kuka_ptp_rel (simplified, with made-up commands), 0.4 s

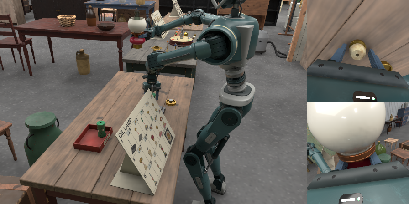R joints 96 28 -125 55 -141 -57 -117, 657 -81 401, 27 96 -1, 96 -27 1, 53. L joints 70 8 -110 65 -100 61 21, 478 34 22, 0 0 -100, -65 -76 0, 66. Torso joints 437. Base. Camera -212 1355 805, 40 -78 -48, -89 -46 1

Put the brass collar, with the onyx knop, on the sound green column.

R: PTP_REL {A1 -0.02, A2 -0.02, A3 0.00, A4 -0.05, A5 0.00, A6 -0.03, A7 0.02}
R: GRIP(50.0)
L: PTP_REL {A1 -0.81, A2 -0.55, A3 -0.14, A4 -1.36, A5 -0.13, A6 -0.57, A7 -0.55}
